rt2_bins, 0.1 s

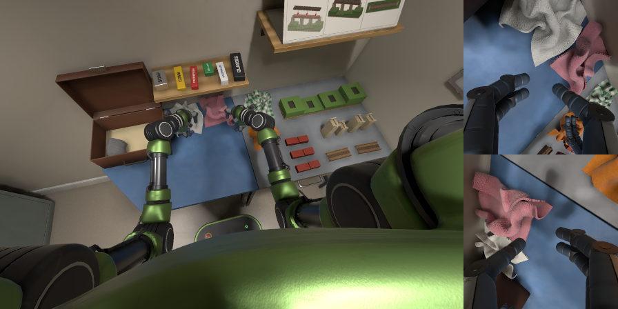R 602 -141 93, 41 23 -88, -74 -49 -47, 42, tips 0 -30 146, 12 29 147, -12 29 147. L 594 46 133, 32 -23 -92, 62 -68 39, 31, tips 0 25 145, 12 -24 146, -12 -23 146. Base. Camera 91 -15 869, 40 -10 -91, -24 -97 0

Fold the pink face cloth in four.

0 133 128 127 130 126 126 167 128 128 128 128 129 128 128 128 128 135 122 123 125 127 130 191 128 128 128 128 128 128 128 128 128 128 128 128
